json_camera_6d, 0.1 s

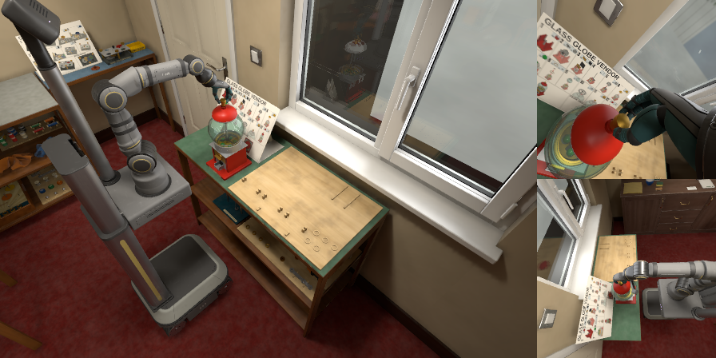R -197 -337 1311, -3 68 73, 87 -34 36, 21, tips 12 24 104, 20 57 105, 5 57 105. Base. Camera 1920, 0 -68 -74
{"arm": {"position": [-0.197, -0.337, 1.311], "rotation": [-0.494, -0.644, 0.584, 0.869, -0.344, 0.356], "gripper": 0.021, "thumb": [0.012, 0.024, 0.104], "index": [0.020, 0.057, 0.105], "middle": [0.005, 0.057, 0.105]}, "base": [0.000, 0.000, 0.000]}

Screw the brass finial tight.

{"arm": {"position": [-0.196, -0.337, 1.311], "rotation": [0.146, -0.729, 0.669, 0.989, 0.114, -0.091], "gripper": 0.006, "thumb": [0.014, 0.037, 0.100], "index": [0.019, 0.051, 0.104], "middle": [0.005, 0.049, 0.103]}, "base": [0.000, 0.000, 0.000]}
